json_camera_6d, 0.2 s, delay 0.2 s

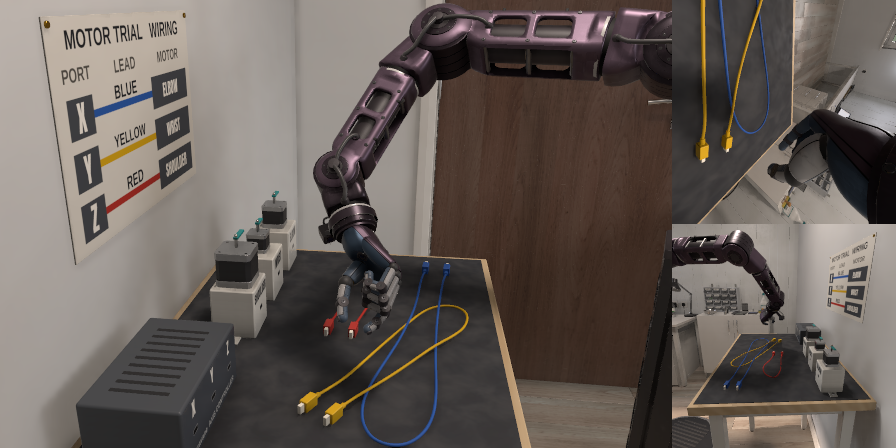R 26 119 781, -38 79 -48, 92 38 -10, 12, tips 13 22 104, 13 56 106, 5 37 62, -8 34 55, -17 33 50. Base. Camera 497, 1 -94 -34
{"arm": {"position": [0.026, 0.119, 0.781], "rotation": [-0.102, 0.483, 0.870, 0.920, 0.378, -0.102], "gripper": 0.012, "thumb": [0.013, 0.022, 0.104], "index": [0.013, 0.056, 0.106], "middle": [0.005, 0.037, 0.062], "ring": [-0.008, 0.034, 0.055], "little": [-0.017, 0.033, 0.050]}, "base": [0.000, 0.000, 0.000]}

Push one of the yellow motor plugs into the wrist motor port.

{"arm": {"position": [0.022, 0.153, 0.796], "rotation": [0.185, 0.561, 0.807, 0.891, 0.250, -0.378], "gripper": 0.012, "thumb": [0.012, 0.022, 0.105], "index": [0.013, 0.057, 0.106], "middle": [0.005, 0.037, 0.061], "ring": [-0.008, 0.034, 0.055], "little": [-0.018, 0.033, 0.049]}, "base": [0.000, 0.000, 0.000]}
